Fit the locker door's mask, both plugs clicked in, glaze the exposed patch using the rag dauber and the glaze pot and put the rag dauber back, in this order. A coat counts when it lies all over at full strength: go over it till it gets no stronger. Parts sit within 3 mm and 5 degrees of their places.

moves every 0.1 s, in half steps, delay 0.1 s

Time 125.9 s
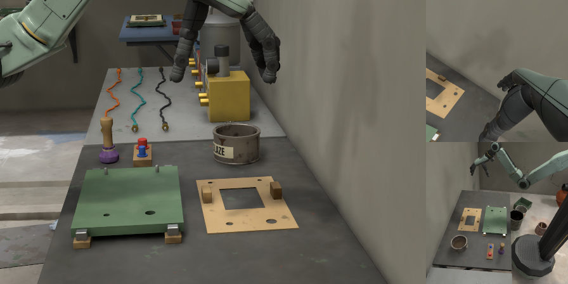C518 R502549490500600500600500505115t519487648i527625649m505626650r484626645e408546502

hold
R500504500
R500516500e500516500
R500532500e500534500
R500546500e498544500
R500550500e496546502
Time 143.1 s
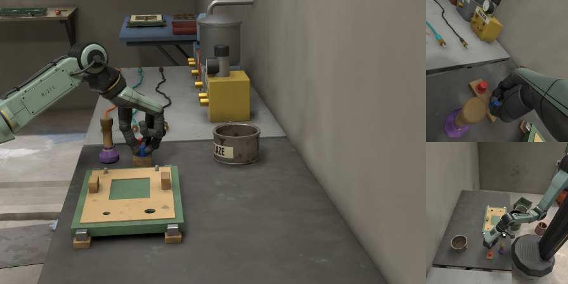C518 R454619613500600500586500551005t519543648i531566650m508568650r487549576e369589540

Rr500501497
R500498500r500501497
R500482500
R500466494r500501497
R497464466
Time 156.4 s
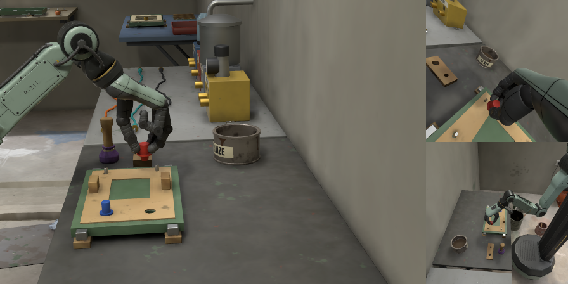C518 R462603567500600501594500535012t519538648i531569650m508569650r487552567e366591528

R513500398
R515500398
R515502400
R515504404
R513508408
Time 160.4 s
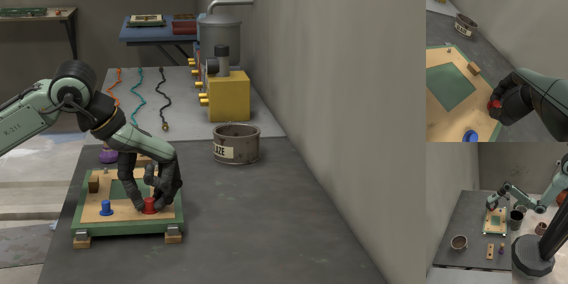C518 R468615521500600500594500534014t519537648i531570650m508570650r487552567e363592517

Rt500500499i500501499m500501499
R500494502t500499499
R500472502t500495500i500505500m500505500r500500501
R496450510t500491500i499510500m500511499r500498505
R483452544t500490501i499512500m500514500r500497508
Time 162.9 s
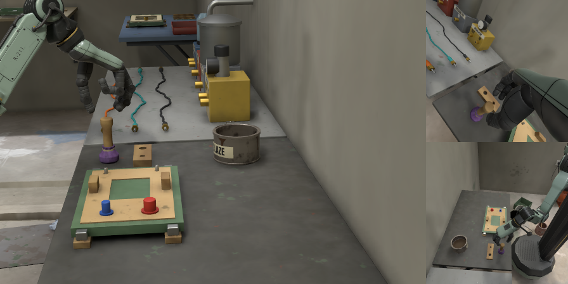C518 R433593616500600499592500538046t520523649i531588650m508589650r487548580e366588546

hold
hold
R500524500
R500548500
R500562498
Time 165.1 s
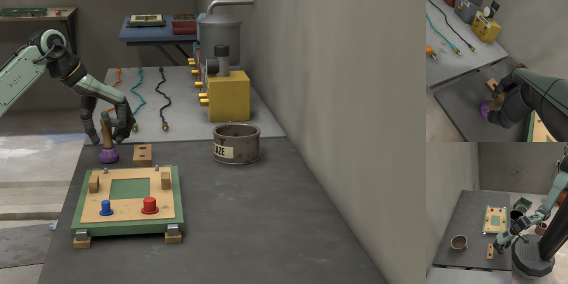C518 R433613617500600500592500539032t520530649i531580650m508582650r487548580e360591538

Rt500504500i500495500m500496500
Rt500504500i500495500m500496500
Rt500504500i500495500m500496500
Rt500504500i500495500m500496500
Rt500504500i500495500m500496500
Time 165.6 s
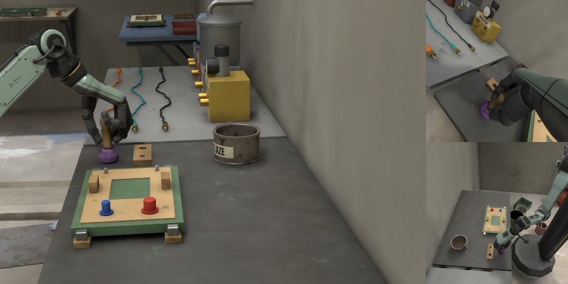C518 R433613617500600500592500539019t520536649i531572650m508575650r487548580e360591538

Rt500499500i500500499m500496500
Ri500501499m500496500
Rt501511497i499494498m500497498r500500499
Rt502521494i498489497m500494497r500500496
Rt501515496i499492498m500497498
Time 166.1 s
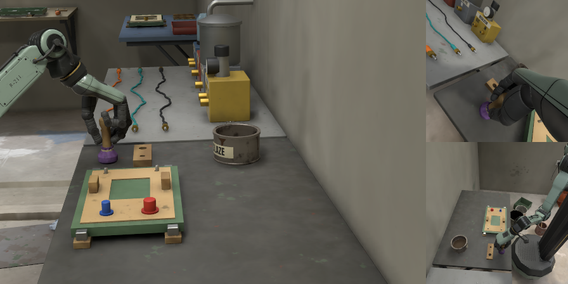C518 R433613617500600500592500539015t519536649i531570649m508571650r487548579e360591539

Rt502515496i499492498m500494498r500500496
Rt502518495i498491497m500493497r500500497
Rt502519494i498490497m500492496r500500497
Rr500500497
Rr500501497
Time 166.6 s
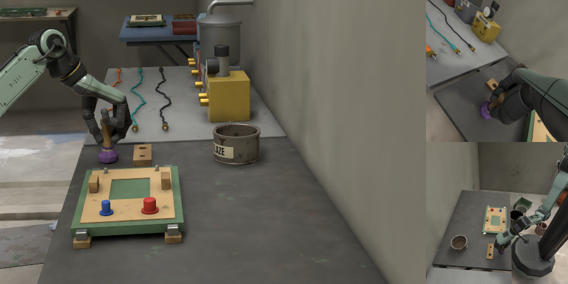C518 R433613617500600500592500539012t519539648i531569650m508572649r487548574e360591538

R502486500r500501497
R502462500
R516442500t503518494r500501497
R542432501
R568438502t503521493i497489496m499490496r500501498
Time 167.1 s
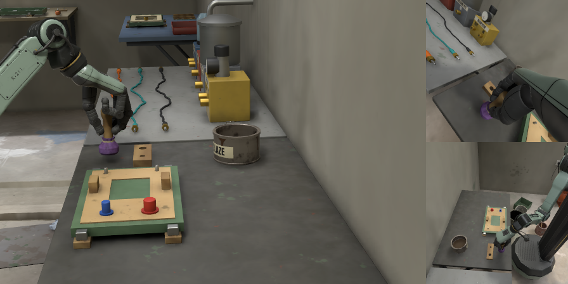C518 R435606617500600500592500539012t519540648i531568650m508572649r487550569e362590541

R588458503t503519494m499491496r500502499
R598476503t503518494i497490496
R600486503t503521493i497488495
R600490503t504523492i497487495m500489496
R600492505t504526490i497485494m500488494
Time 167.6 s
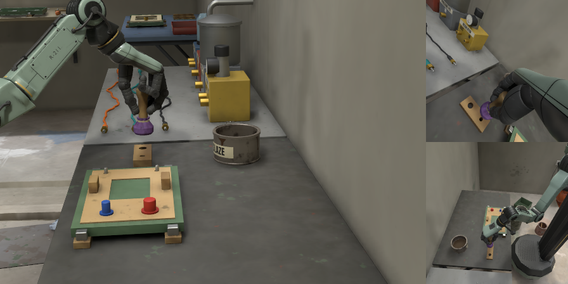C518 R458595617499600499592501539012t519540648i531569650m507572649r487552567e379583552

R600492503
R600492503
R600492503m499488495
R600492505
R596494505
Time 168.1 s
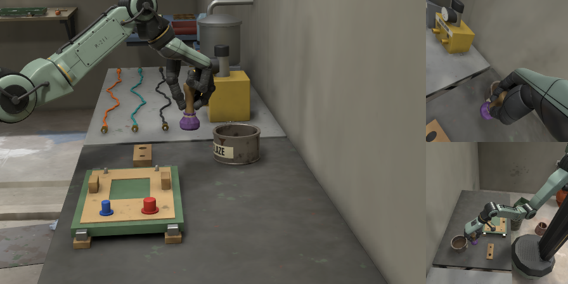C518 R489593619499600499592501539011t519540648i530569650m507572649r487552567e401568558

R592494505
R578496502
R556498502
R534502501
R518502503
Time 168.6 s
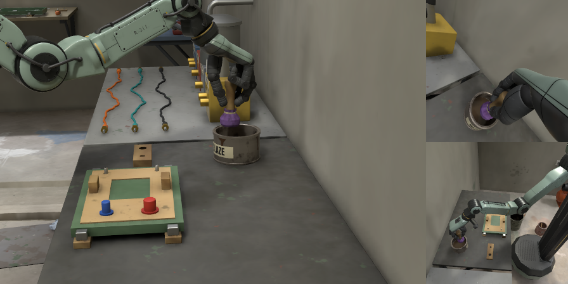C518 R509592619499600499592501539011t519540648i530569650m507572649r487552567e412557560

R506504502t504522492i498486494m500490495
Rt503517495i498489496m501492497
R500500500
hold
hold
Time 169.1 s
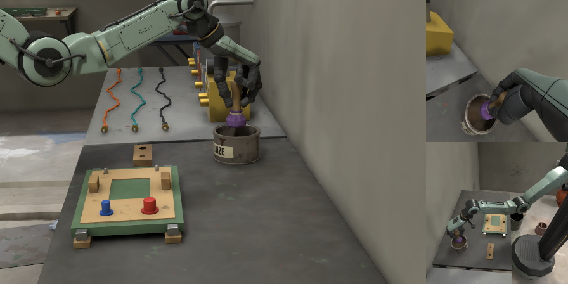C518 R511592619500600500592500539012t519539648i531568650m508572650r487552567e414556561

R500522502
R500546502
R500562502t503519494i498488496m499491496
R502566504
R502560502
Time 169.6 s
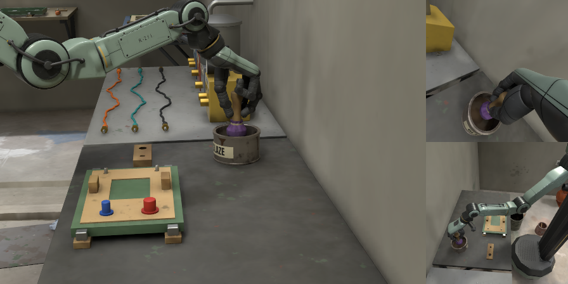C518 R511601620500600499592500539012t519539648i531568650m508572650r487552567e413557560

R502546500t504522493i497488495m500490496
R500526500t504525491i497486494m500489495
Rt504518495i497490496m500492497
hold
Rt504518494
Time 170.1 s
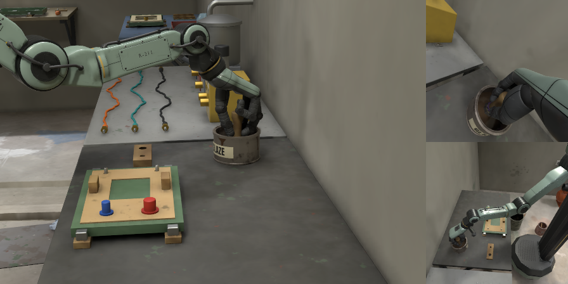C518 R512611620500600500592500539011t519539648i532567650m508572649r487552567e412558560

R500496500t503518494
R500474500
R500450500
R500434500t503519494i498488495m499492496
R496432496t503518494i498489495
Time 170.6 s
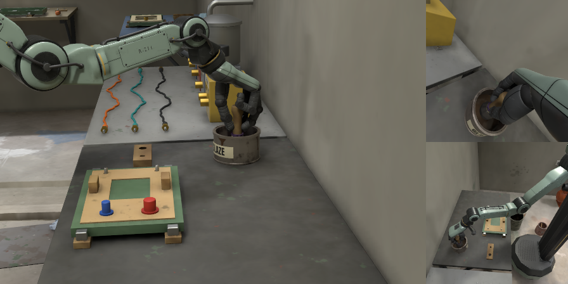C518 R512606620500600500592500539012t519539648i531568650m508572650r487552567e412557560

R481446475t503519494i497488495
R463466453t504523492i497487495m500490496
R448484434t504526490i497485494m500489495
R440496424i497485494
R436504420
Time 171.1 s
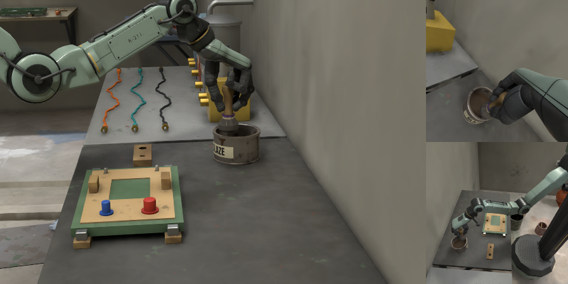C518 R505593612501600500592499539011t519540648i532568650m508571649r487552567e408564555

R434506420500500502500t504525491
R434508418
R434508416
R434506416
R434506418
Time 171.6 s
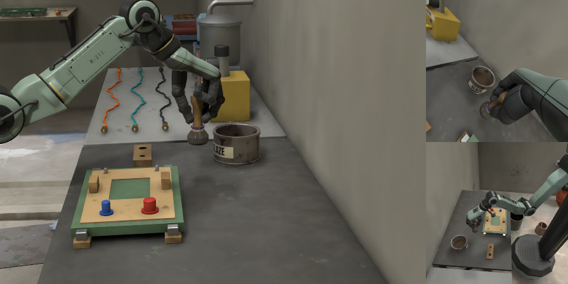C518 R487594589501600501592499539011t519540648i531568650m508571649r487552567e392580541

R432508418
R432508416
R436508418
R438510422
R442518428
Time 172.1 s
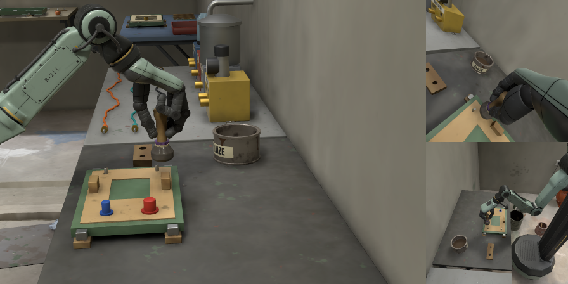C518 R469595567501600501592499539011t519540648i531568650m508571649r487552567e376589529

R448524434
R461534451
R475544467
R486542484t504523492m500490495
R496532496t503517495i497488496m500493497
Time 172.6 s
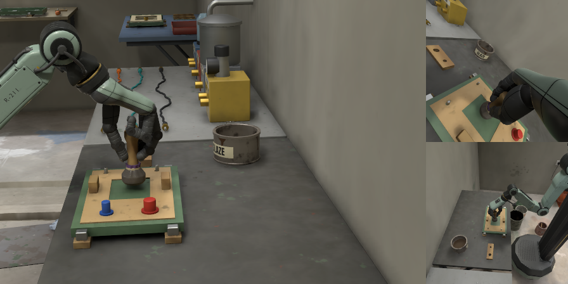C518 R456603552500600500592499539011t519540648i531568650m508571649r487552567e359593522

R500518500
Rt504520493i497488495m500492497
Rt504523492i497486494m500491496
Rt504526491i496485494m500490496
Ri496486494
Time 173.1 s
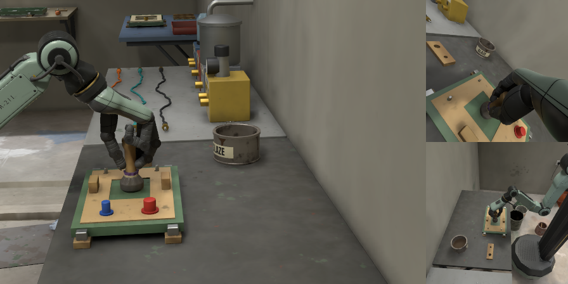C518 R456606551501600500592499539011t520539648i531567649m508571649r487552567e357593522

R502512504
R508508510
R511504522
R509506534
R493506532
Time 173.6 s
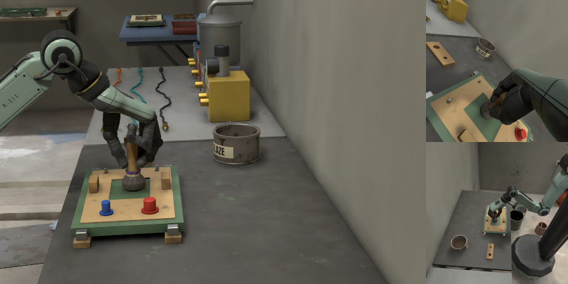C518 R457606553500600500592500538011t519539648i530567649m508571649r487552567e359593523

R468506515
R462506489
R479506457
R498506438
R506506432
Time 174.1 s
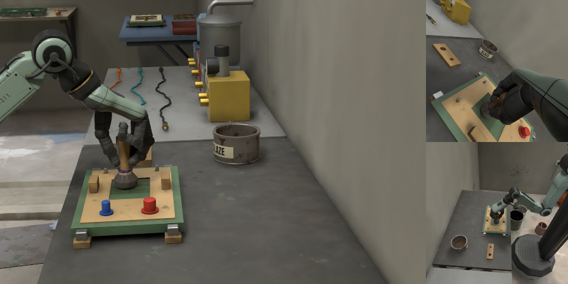C518 R452606554501600500592499539011t519539648i531567649m508571649r487552567e354593522

R520506449
R537506477
R538506511
R521506543
R502506562
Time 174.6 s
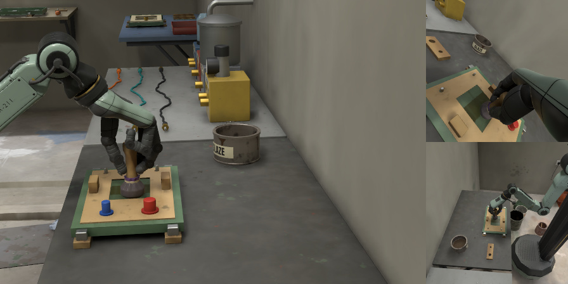C518 R458606545500600500592500539011t519539648i530567649m508571649r487552567e359593521

R492506568
R480506551
R463506523
R462506489
R481506455
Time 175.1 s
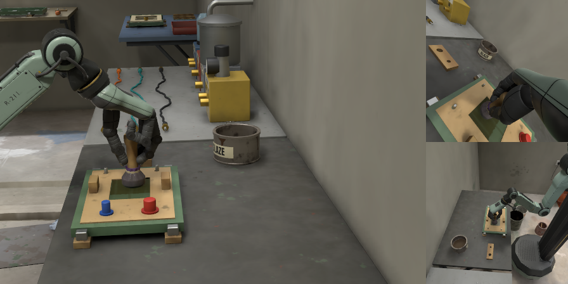C518 R455606558501600500592500538011t519539648i531567649m508571649r487552567e357593523

R498506438
R506506434
R518506448
R537506477
R538506511
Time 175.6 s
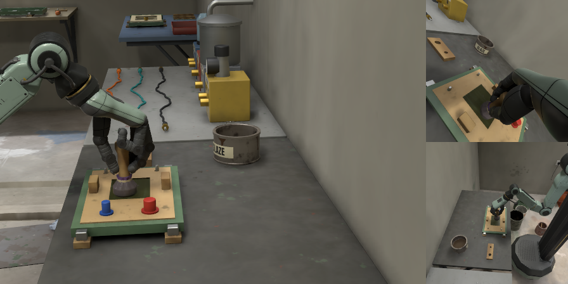C518 R454606544500600501592499539011t520539648i531567649m508571649r487552567e355593521

R519506543
R502506562
R494506568
R480506551
R463506521
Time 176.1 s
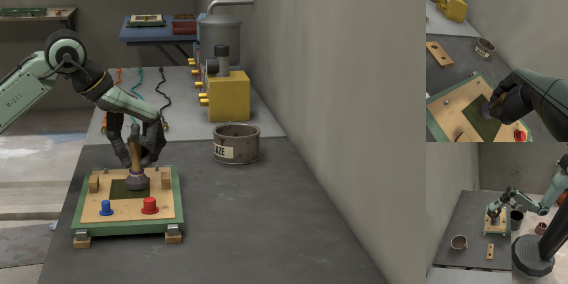C518 R458606555500600500592500538011t519539648i530567649m508571649r487552567e360593523

R462506487
R481506457
R498506440
R506506434
R518506448
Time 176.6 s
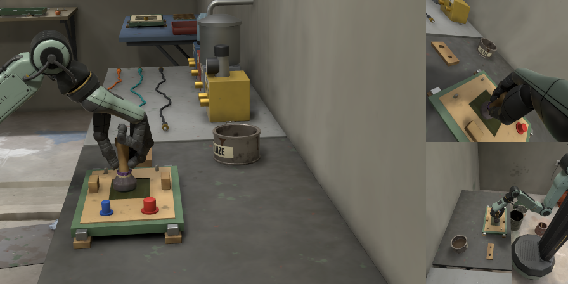C518 R453606548501600500592499539011t520539648i531567649m508571649r487552567e354593521

R537506477
R538506501
R522506515
R506506516
R500506510
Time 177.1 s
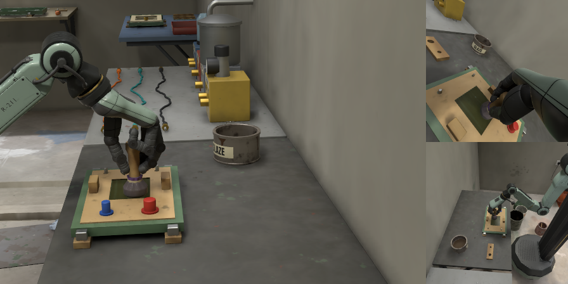C518 R459606545500600500592500539011t519539648i530567649m508571649r487552567e360593521

hold
hold
hold
R493504532
R488504560i497485494m499491497
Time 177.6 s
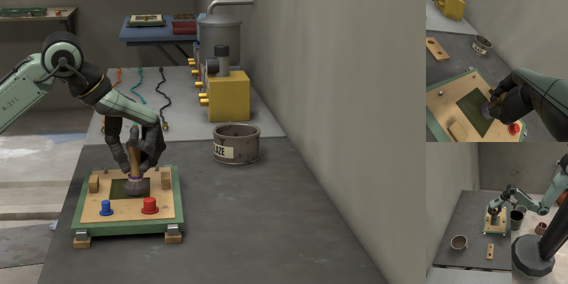C518 R459606546500600500592500539011t519539648i530567649m508571649r487552567e360593521

R492504562
R495504548
R479504525
R462504501
R469504471
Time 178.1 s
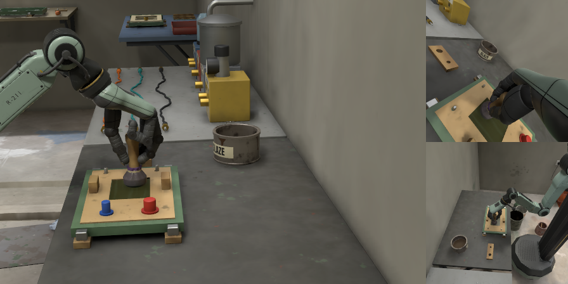C518 R456606558500600500592500539011t519540648i531567649m507571649r487552567e358593523

R490506446
R504506436
R512506438
R529504463
R542504489
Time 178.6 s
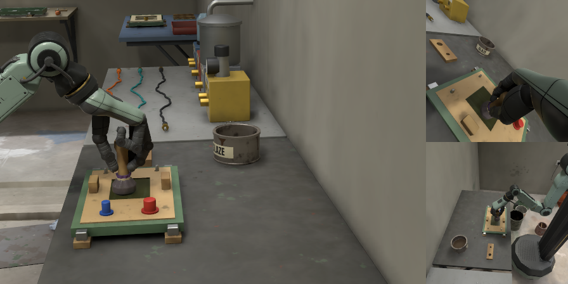C518 R454606545500600501592499539011t519540648i531567649m507571649r487552567e356593521

R530506509
R511506518
R502504514
hold
Rt503525491i497484493
